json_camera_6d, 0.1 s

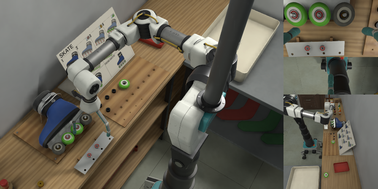R -214 135 1599, -4 60 80, 90 -33 30, 153, tips 0 -82 200, 72 42 200, -71 42 199. Base. Camera 1487, 4 -60 -80
{"arm": {"position": [-0.214, 0.135, 1.599], "rotation": [-0.441, -0.727, 0.527, 0.896, -0.328, 0.298], "gripper": 0.153, "thumb": [0.000, -0.082, 0.200], "index": [0.072, 0.042, 0.200], "middle": [-0.071, 0.042, 0.199]}, "base": [0.000, 0.000, 0.000]}

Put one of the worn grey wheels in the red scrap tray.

{"arm": {"position": [-0.216, 0.131, 1.600], "rotation": [-0.441, -0.727, 0.526, 0.896, -0.328, 0.298], "gripper": 0.132, "thumb": [0.000, -0.070, 0.200], "index": [0.062, 0.036, 0.200], "middle": [-0.060, 0.036, 0.199]}, "base": [0.000, 0.000, 0.000]}
